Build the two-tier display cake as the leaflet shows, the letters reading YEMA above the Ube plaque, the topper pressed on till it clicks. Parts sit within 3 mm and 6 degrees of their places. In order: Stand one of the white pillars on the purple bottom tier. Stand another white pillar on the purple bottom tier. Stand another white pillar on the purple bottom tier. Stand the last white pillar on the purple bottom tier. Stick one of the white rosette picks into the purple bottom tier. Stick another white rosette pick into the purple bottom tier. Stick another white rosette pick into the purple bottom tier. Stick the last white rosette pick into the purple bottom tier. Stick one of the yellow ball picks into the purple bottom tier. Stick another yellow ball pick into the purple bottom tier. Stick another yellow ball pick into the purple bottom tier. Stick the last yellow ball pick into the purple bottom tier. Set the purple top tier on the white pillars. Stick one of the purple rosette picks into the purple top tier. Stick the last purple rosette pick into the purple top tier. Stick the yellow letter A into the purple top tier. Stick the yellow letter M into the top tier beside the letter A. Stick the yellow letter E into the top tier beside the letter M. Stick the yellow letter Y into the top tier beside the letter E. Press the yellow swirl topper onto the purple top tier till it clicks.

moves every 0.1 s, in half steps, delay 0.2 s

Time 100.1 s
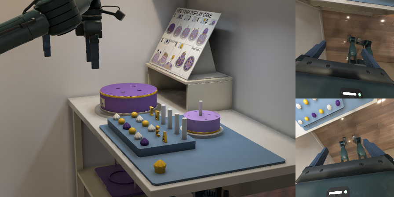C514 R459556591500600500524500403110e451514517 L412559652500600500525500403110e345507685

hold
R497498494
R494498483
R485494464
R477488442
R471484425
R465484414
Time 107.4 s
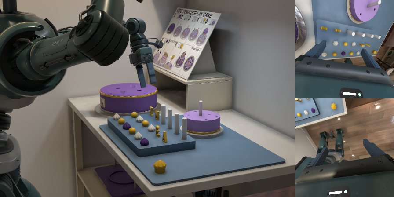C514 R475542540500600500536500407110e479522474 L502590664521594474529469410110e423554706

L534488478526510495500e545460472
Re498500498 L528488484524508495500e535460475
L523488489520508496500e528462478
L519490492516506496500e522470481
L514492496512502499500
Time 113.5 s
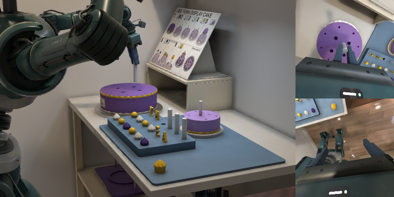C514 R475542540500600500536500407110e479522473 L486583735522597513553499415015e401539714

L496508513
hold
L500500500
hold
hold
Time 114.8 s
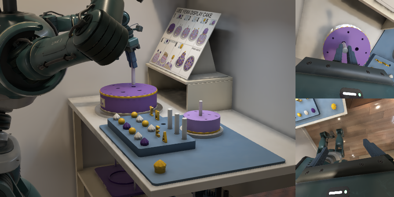C514 R475542540500600500536500407110e479522473 L484589744522596515556500417015e401541714

L500526500
L500532500
L500536500
L502532500
L502524500
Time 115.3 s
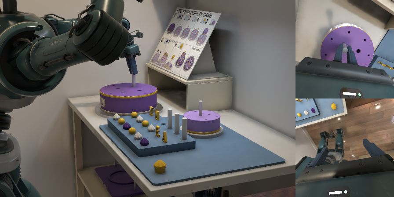C514 R475542540500600500536500407110e479522473 L485596744522596515556500417015e401543714

L500514500
L500508500500500498500
hold
hold
hold
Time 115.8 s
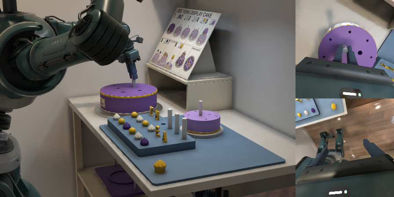C514 R475542540500600500536500407110e479522473 L485600744522596515556500417015e401545714

L502504500500500500515
hold
hold
hold
hold
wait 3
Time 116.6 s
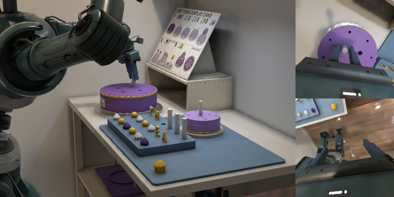C514 R475542540500600500536500407110e479522473 L485601744522596515556500417030e401545714

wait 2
L500484500
L500466498
L506450483500502500500
L513444462500506500500
L524450435500510500500e508478497
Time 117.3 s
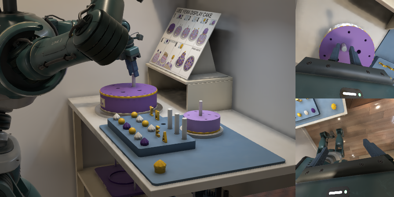C514 R475542540500600500536500407110e479522473 L485596743522596515556500417030e401544714

L532464413500514500500
L535480405500516502500
L534492401500516500500
L534500401500516500500
L534504399498516500500
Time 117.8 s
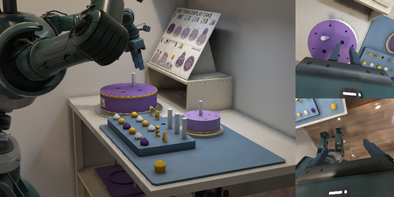C514 R475542540500600500536500407110e479522474 L492586722524596512546500411030e404540713

L536506401498516500500e541496489
L536510399500516500500e548492484
L534514401500516500500
L534516403498516500500
L534516401498516500500
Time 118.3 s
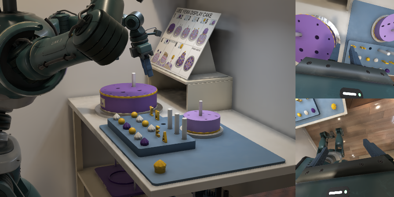C514 R475542540500600500536500407110e479522473 L502588694525596509532500405030e415539710

L532520401500516500500
L534520401500516500500
L534522401500516500500e560502462
L534526401500514500500
L533528405500514500500
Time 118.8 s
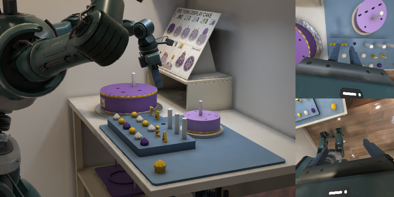C514 R475542540500600500536500407110e479522474 L511593667526597504517500401030e430542703

L529530412500514500500
L527528424500512500500
L518524447498508498500
L508520471498506498500
L505510489
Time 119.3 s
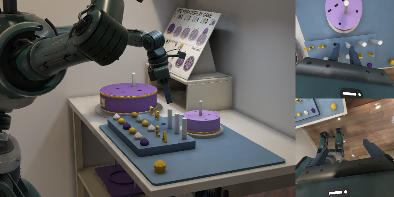C514 R475542540500600500536500407110e479522474 L519600644526597501505500400030e446545690

hold
hold
hold
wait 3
L498508502
L498518502
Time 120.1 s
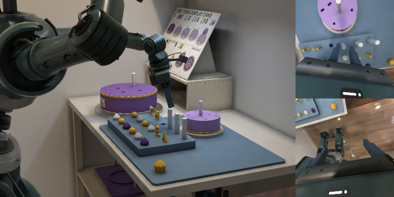C514 R475542540500600500536500407110e479522474 L520602641526596500503499400030e447546688

L498530502e502508498
L498536502
L500532500
L500524500500500500470
L500512500
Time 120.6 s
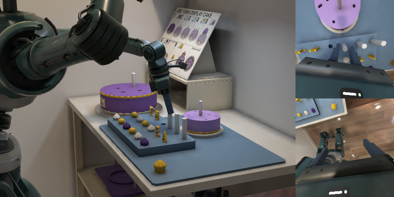C514 R475542540500600500536500407110e479522473 L519609642526597500503499400030e447548688

L500504500
hold
hold
L500492500
L500480500
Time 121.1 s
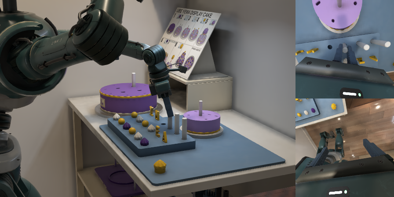C514 R475542540500600500536500407110e479522473 L519611642526597500503499400015e447550688

L500464500
L498454502
L490446519500496502500
L479444541500492502500
L465450563500488500500e457470544
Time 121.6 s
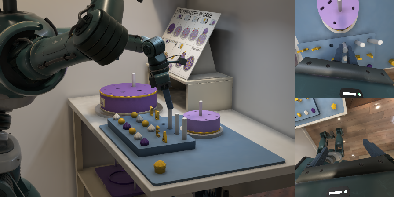C514 R475542540500600500536500407110e479522473 L519603642526597500503499400015e447547689

L457462578500486500500e442476550
L453468589500484500500e434482553
L453476589500484502500
L453478589500484502500
L451482593500482500500
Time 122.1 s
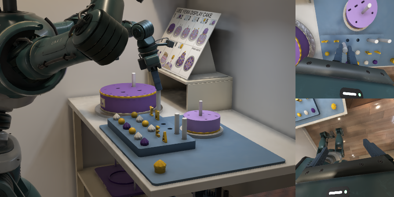C514 R475541540500600500536500407110e479522473 L508591662526597503516499401015e434541700

L451486591500482500500
L451488591500482502500
L451488591500484502500e432494523
L451490591502484500500e432492519
L449492593502482500500
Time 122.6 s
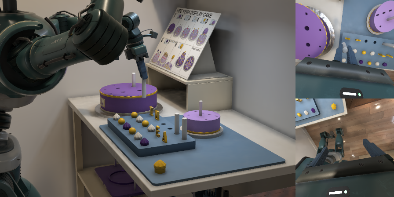C514 R475542540500600500536500407110e479522473 L495587687524597507532499405015e415540711

L449494593500482500500
L451494591500482500500
L451498591500482502500
L449500593500482502500
L449502591500484500500
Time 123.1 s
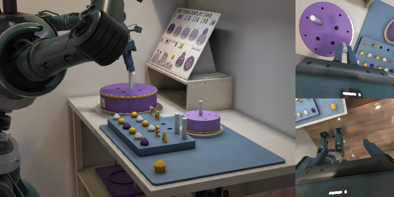C514 R475541540500600500536500407110e479522474 L481585712523597512547499412015e396540715

L454504582500486500500e460498499
L461508573502486500500
L474510550502490500500
L483512528500494500500
L494508513
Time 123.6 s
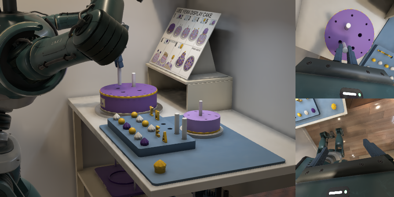C514 R475542540500600500536500407110e479522473 L469586735521597515559500419015e385541715

hold
hold
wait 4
L500506500
L500512500502500500500
L498516500
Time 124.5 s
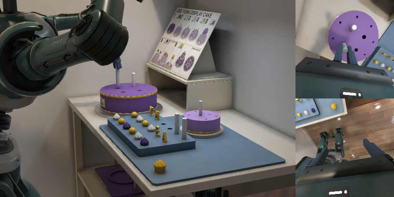C514 R475542540500600500536500407110e479522473 L468588737521597515561499420015e383541715

L500520498
L500528500
L500534500
L500534502
L500530500
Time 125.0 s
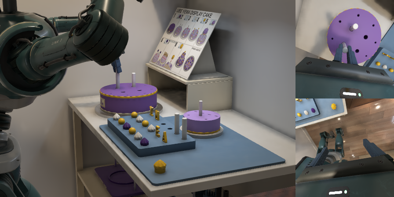C514 R475542540500600500536500407110e479522473 L468593737521597516560500420015e383542715

L500524500
L500516500
L500508500
hold
hold
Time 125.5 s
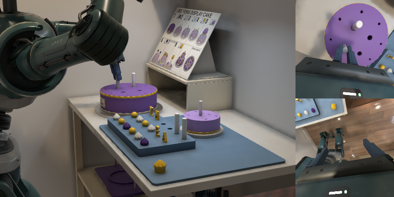C514 R475542540500600500536500407110e479522473 L468600737521596516561500420015e383544715

L500502500500500500515
hold
hold
hold
hold
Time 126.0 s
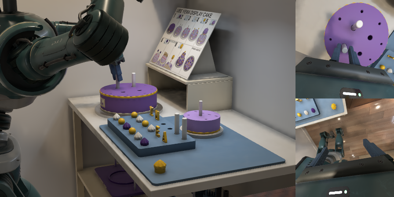C514 R475542540500600500536500407110e479522473 L468601737521596516561500420029e383544715

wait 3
L500484500
L502466498
L510450483500504500500
L521444461500508500500
L534452435500512500500
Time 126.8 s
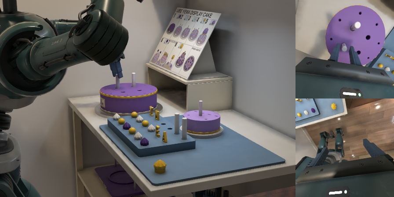C514 R475542540500600500536500407110e479522473 L468596737521596516560500420030e383543715

L546466418500514500500e536486500
L549482409500516500500e548488500
L553490405500518500500e550490498
L551498405498518500500
L550500403498520500500
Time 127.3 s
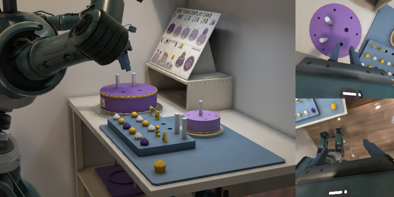C514 R475542540500600500536500407110e479522473 L479586716523596513549500413030e391540715

L549504405500518500500
L550508403500518500500
L551510405500518500500
L551512407500518500500
L551514405498518500500e573500473
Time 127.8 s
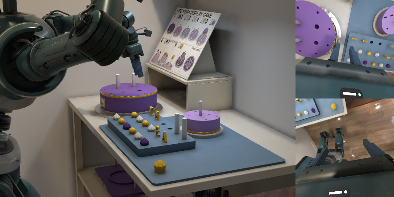C514 R475542540500600500536500407110e479522474 L493587690525597509533500406030e408540712

L550514403498520500500e574494467
L549516407500518500500
L549520405500518498500
L549520405500518498500
L549522405500518500500
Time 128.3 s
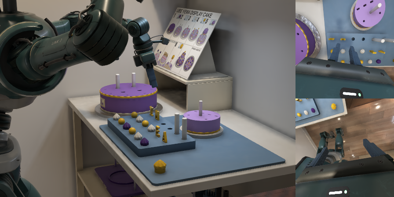C514 R475542540500600500536500407110e479522473 L506591664525597504517500401030e429540704

L549522407500518500500
L547524409500518498500e559508440
L544526414500516498500e553508439
L539528427500514500500e547512440
L526524450500510500500
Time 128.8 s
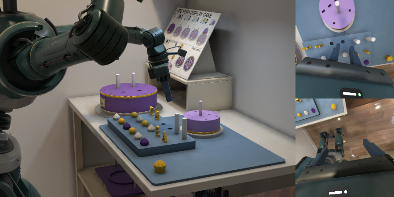C514 R475541540500600500536500407110e479522474 L520598638526597500500500400030e447543688

L514518470
L506510487498502498500
hold
hold
hold
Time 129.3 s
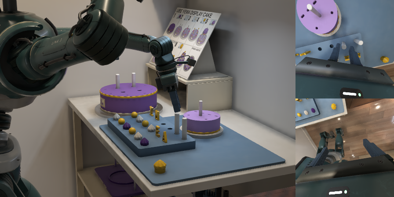C514 R475542540500600500536500407110e479522473 L525602628526597498493499400030e455546678

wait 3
L500508502
L500518502
L500530502
L500538500
L500532500
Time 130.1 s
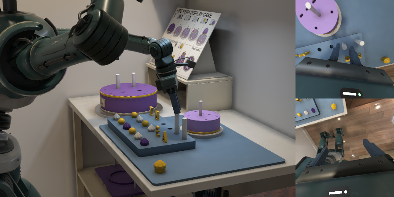C514 R475542540500600500536500407110e479522473 L525605628526597498493499400030e454547679

L500522500500500500470
L500512500
hold
hold
L500500500
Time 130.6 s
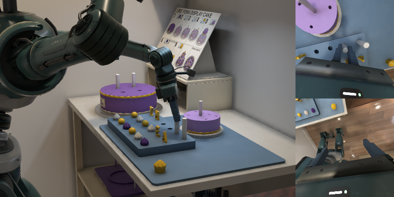C514 R475542540500600500536500407110e479522473 L525611628526597498493499400016e454551678

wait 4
L500492500
L500480500
L500464500
L499454504
L490454530500494500500e487468524
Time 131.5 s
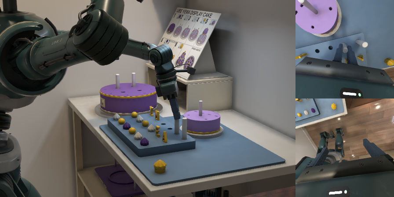C514 R475542540500600500536500407110e479522473 L525609628526597498493499400015e454550678

L481458559502490500500
L472462582500488502500
L467468595500486502500
L466472603500484500500
L464474603500484500500
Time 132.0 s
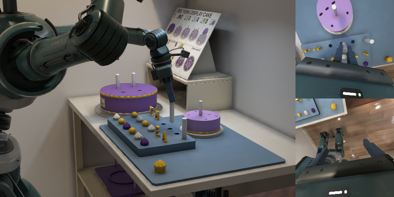C514 R475542540500600500536500407110e479522474 L520597642526597500501500400015e449543687

L464476601500484502500e440488550
L466478601500484502500e439482544
L466480603500484500500
L464482603500484500500
L464482601500484500500
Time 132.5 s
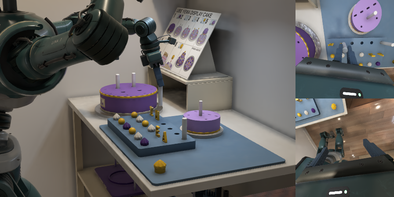C514 R475542540500600500536500407110e479522473 L510590670526597504516500401015e432540702

L464484603500482500500
L464486603500484502500
L464488603500484502500e450496518
Re502502502 L464490603500484500500e453492514
L464494603502484500500
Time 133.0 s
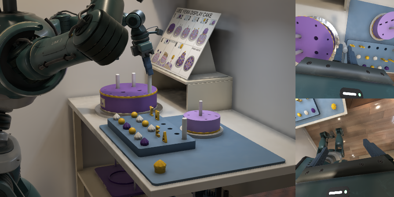C514 R475542540500600500536500407110e479522473 L501586699525597507531499405015e416540710

L467500595502484500500
L470504586500486500500
L479512559500490500500
L490514533
L496510515
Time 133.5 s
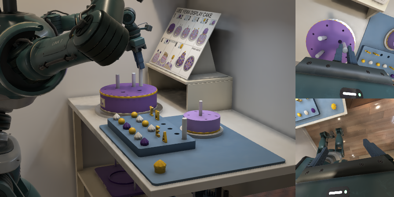C514 R475541540500600500536500407110e479522474 L492585724523597510544499410015e406540713

hold
hold
hold
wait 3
L500508498
L502516498
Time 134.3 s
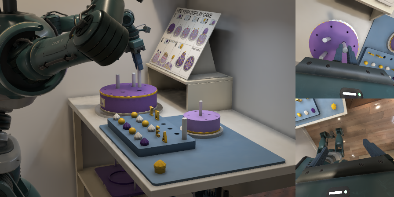C514 R475542540500600500536500407110e479522474 L491587727523597511545499411015e404541713

L500520500
L500522502
L500528500
L500534500
L500534500
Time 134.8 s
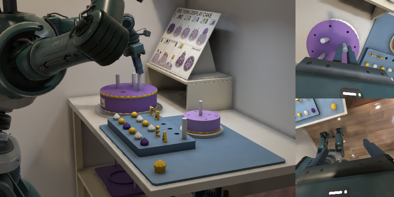C514 R475542540500600500536500407110e479522474 L491592727523597511545500411015e404542713

L500532500
L500524500
L500516500e500500500
L500508500e500496500
hold
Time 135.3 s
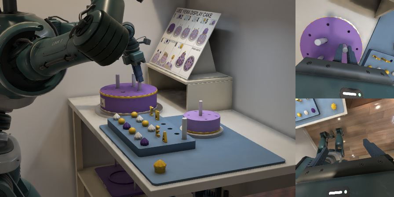C514 R475542540500600500536500407110e479522474 L491600727523597511545499411015e404545713

hold
hold
L500502500500500500515
hold
hold
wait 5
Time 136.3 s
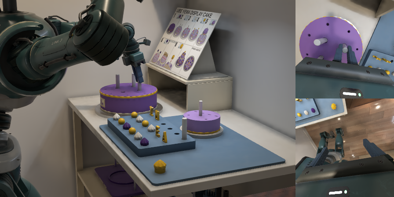C514 R475542540500600500536500407110e479522474 L491601727523597511545500411020e404544713

hold
hold
L502484500
L502466498
L506450481500502500500
L513444462500506500500
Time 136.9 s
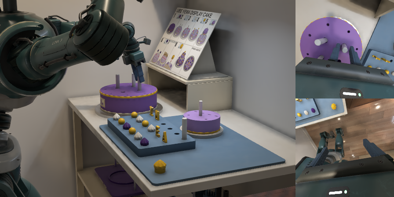C514 R475542540500600500536500407110e479522474 L491598727523597511545500411030e404544713

L524452435500510500500
L532466413500514500500
L536480403500516500500e539486489
L534490403500516500500e545484486
L534496401500516500500
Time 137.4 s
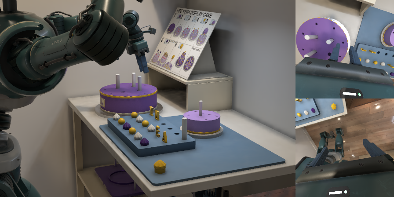C514 R475542540500600500536500407110e479522474 L497587711524597509537500407030e409541712

L534502401500516500500
L536504401500516500500
L534508403500516500500
L536510399498516500500
L536512399498516500500e556498467
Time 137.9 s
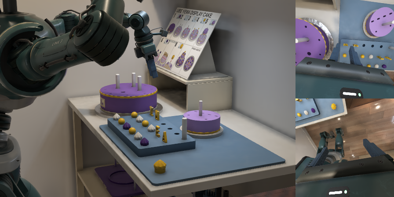C514 R475541540500600500536500407110e479522474 L506586684525597506523500403030e422539708

L534514401500516500500
L534516401500516500500
L534518403500516500500
L534518403500516498500
L534520403500516498500e554506445
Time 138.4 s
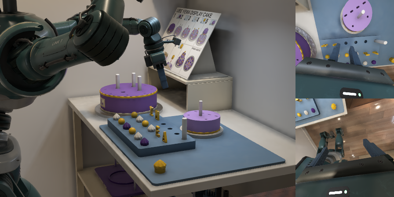C514 R475542540500600500536500407110e479522474 L516590656525597502508500400030e438540697

L532520403500516500500e553504439
L532522403500516500500e550510435
L533526407500514500500e546512432
L530528414498514498500
L525526426500512498500
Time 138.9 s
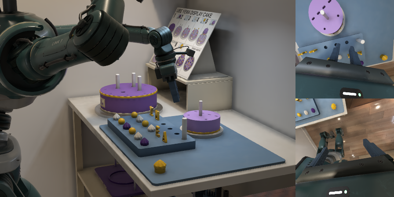C514 R475542540500600500536500407110e479522474 L525596630525597498493500400030e453542681

L518522447500508498500
L510518469500506500500
L504510487
hold
hold
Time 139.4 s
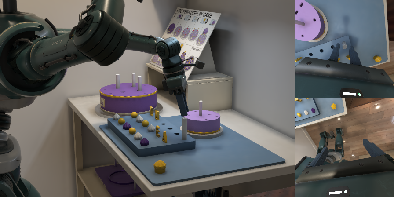C514 R475542540500600500536500407110e479522474 L530602614525597496484500401030e461546667

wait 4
L500508502
L500518502
L500532500
L500538500
L500534500
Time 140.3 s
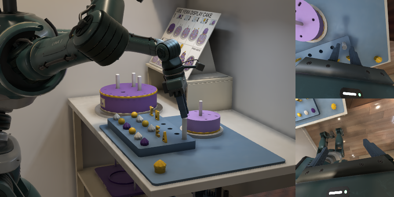C514 R475542540500600500536500407110e479522474 L530604615525597496484500401030e461547667

L500522500500500500470
L500512498
hold
L500500500
hold
